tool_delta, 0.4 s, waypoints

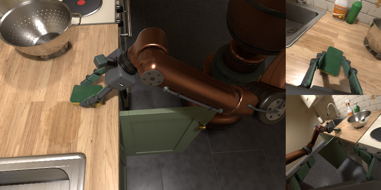R 121 297 773, -32 43 -84, -86 23 45, 138. L -181 501 288, -76 64 -10, -13 0 99, 64. Camera 924, -1 87 49, 100 1 0

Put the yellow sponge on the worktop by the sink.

R500500500500500500500 L524499467499500501517
